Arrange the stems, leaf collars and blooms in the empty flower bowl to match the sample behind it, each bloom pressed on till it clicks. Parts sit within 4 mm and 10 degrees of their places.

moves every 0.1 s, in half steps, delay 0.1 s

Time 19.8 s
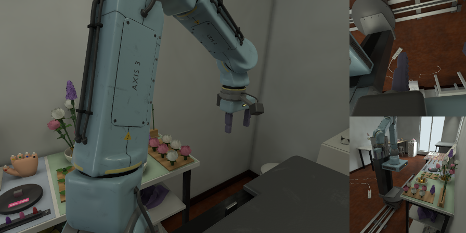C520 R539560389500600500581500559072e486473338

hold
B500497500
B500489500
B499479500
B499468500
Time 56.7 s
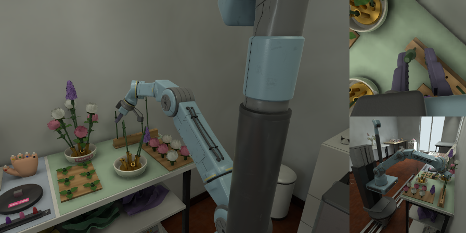C520 R426595496441581504507500600023e502549426

R491508505
R494506505
R494504503
R497502500
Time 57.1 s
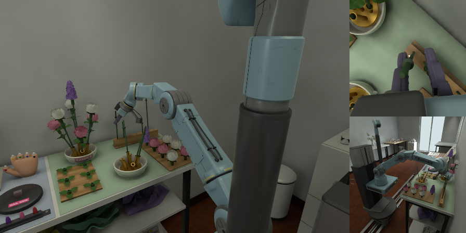C520 R424597497441581504507500600023e500552427

hold
hold
R500498500500500500477
hold
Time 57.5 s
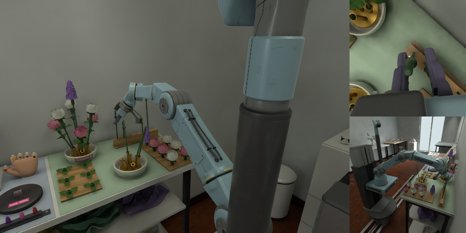C520 R424597497441581505507500600023e500552427

hold
hold
hold
hold
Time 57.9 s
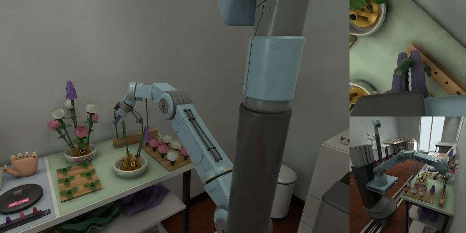C520 R424597497441581505507500600004e500552427

hold
hold
R500482500
R500464500
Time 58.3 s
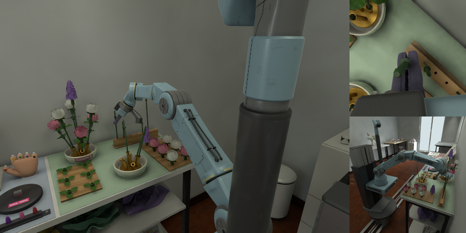C520 R424597497441581505507499600002e500552427

R500448497
R499444496
R503452489500498500500
R508466476503496497500
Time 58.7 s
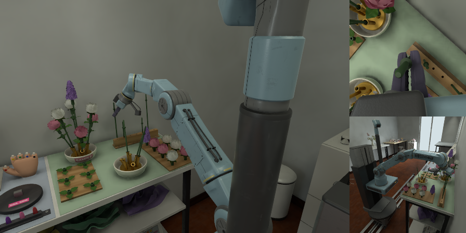C520 R424586496441581505507499600004e500552427

R514468451506496497500
R519470427507494496500
R525470413507494496500e531412419
R526476407506494495500
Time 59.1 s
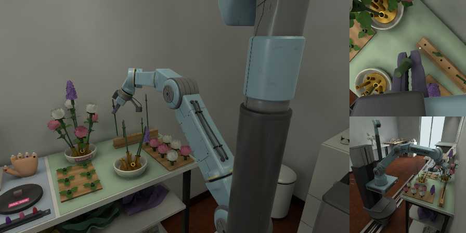C520 R427580486442581506504496600005e504539417

R526480405506494495500
R526484405506494495500
R526488405506494495500
R526492402506494495500
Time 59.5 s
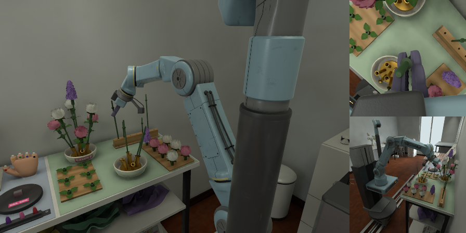C520 R433575463445583508499490599005e512523399

R526496405504494496500
R526500405504494496500
R526504407506492495500
R523510416506492495500
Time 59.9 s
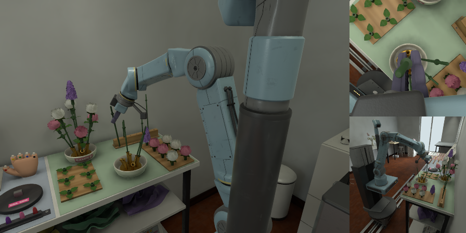C520 R439575442447584509494486599005e521514383

R519516436506494495500
R515518458504496496500
R508520482502496496500
R504520496
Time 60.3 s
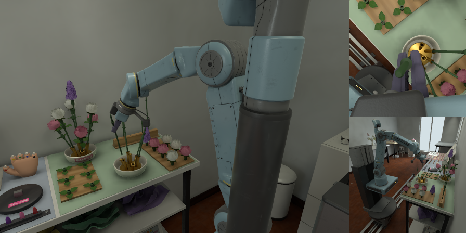C520 R443578429450586510489482598005e527510373

hold
R501504501
hold
hold
R499504501
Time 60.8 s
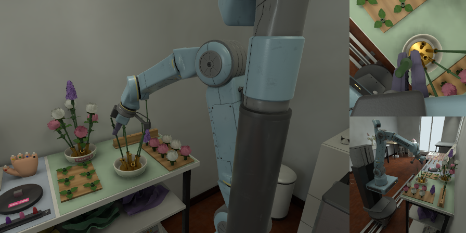C520 R443580429450586510488482598005e526510373

R499508501
R500512503
R501514504
R501516504
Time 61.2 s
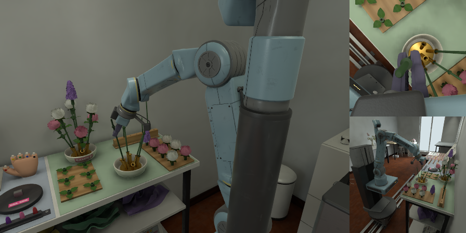C520 R443582430450586510488482598005e526511374

R503516503
hold
hold
hold
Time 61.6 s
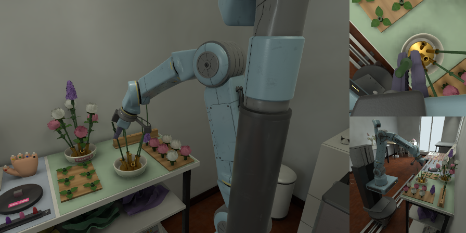C520 R443585430450586510488482598005e525511375

R501520504
R504536507
R504540507
R504530504
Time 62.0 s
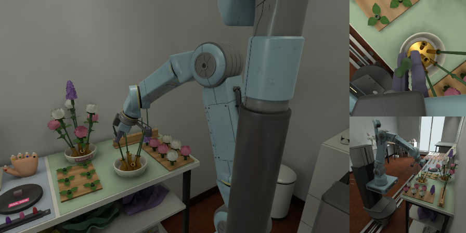C520 R444590431451586509488483598005e524511377

R503522506
R501514504
R501510501
R501506501500500500517
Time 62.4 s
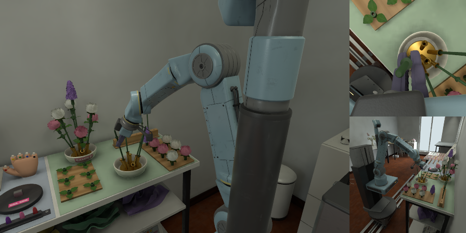C520 R444594432450586510488482598005e523512379

R501504501
hold
R500500500
hold
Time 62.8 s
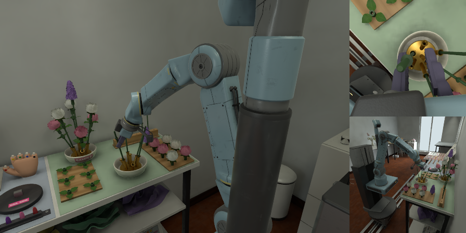C520 R445595432450586510488482598023e523512379

hold
R506492495
R514484492
R523472492
R527466497
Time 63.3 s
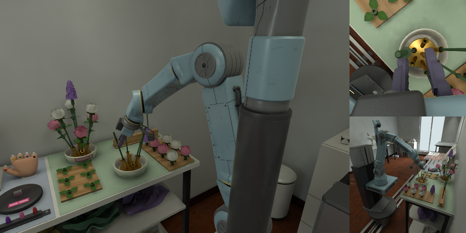C520 R447593431450586510488482598023e525512377

R527468508499504499500
R523476525497508500500
R521484554494510500500
R522488579493512501500
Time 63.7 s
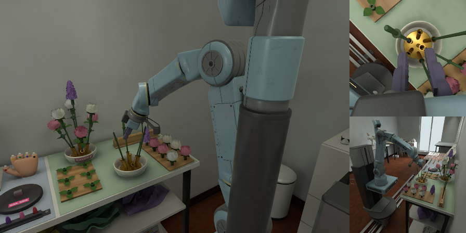C520 R452586435451586510492484598023e528510374

R514494597493514501500
R507496601494514500500
R498502600494512500500
R491506602494512500500
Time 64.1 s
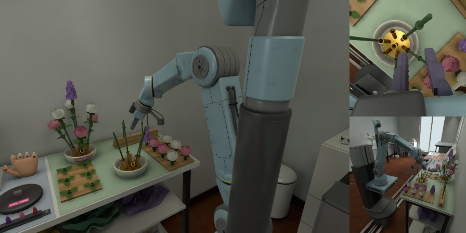C520 R455585455452587511502489599023e525514385

R483512601494512500500
R476514600494512500500
R470518597494512500500
R463520589494514503500
